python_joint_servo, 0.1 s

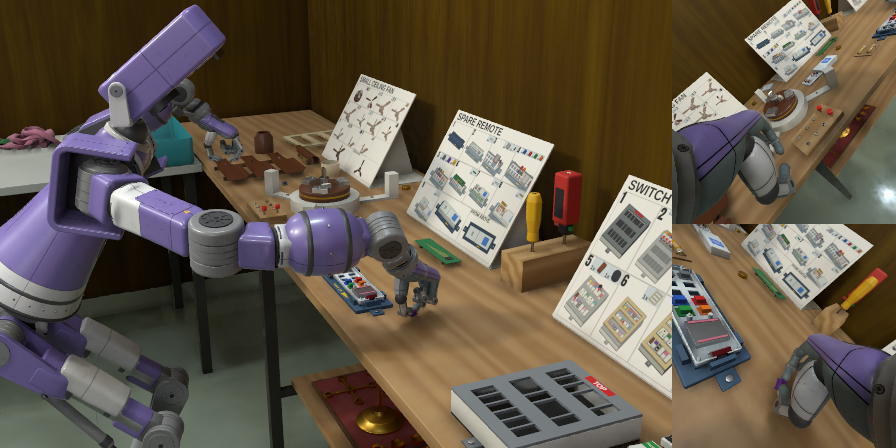R joints 112 50 -77 59 103 -58 -39, 666 -319 8, 0 0 -100, 75 66 0, 1, tips 18 34 106, 20 57 108, 6 44 64, -10 42 56. L joints 146 129 -85 133 96 -78 -1, 292 438 128, 0 0 -100, -100 9 0, 7, tips 17 -31 106, 18 -63 108, 6 -43 74, -10 -41 66. Torso joints 293. Base. Camera 396 -1696 696, 8 94 -34, 99 -10 -3
right.servo_j([1.953, 0.866, -1.342, 1.029, 1.806, -1.014, -0.688])
right.gripper.move(0.001)
right.move_thumb(0.018, 0.034, 0.106)
right.move_index(0.020, 0.057, 0.108)
right.move_middle(0.006, 0.044, 0.064)
right.move_ring(-0.010, 0.042, 0.056)
left.servo_j([2.554, 2.249, -1.488, 2.314, 1.669, -1.356, -0.017])
left.gripper.move(0.007)
left.move_thumb(0.017, -0.031, 0.106)
left.move_index(0.018, -0.063, 0.108)
left.move_middle(0.006, -0.043, 0.074)
left.move_ring(-0.010, -0.041, 0.066)
torso.move(0.293)
base.move(0.000, 0.000, 0.000)

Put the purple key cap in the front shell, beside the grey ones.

right.servo_j([1.988, 0.884, -1.338, 1.074, 1.784, -1.043, -0.632])
right.gripper.move(0.000)
right.move_thumb(0.019, 0.042, 0.103)
right.move_index(0.020, 0.049, 0.104)
right.move_ring(-0.010, 0.043, 0.056)
left.move_thumb(0.017, -0.031, 0.107)
left.move_index(0.017, -0.063, 0.108)
left.move_middle(0.006, -0.043, 0.075)
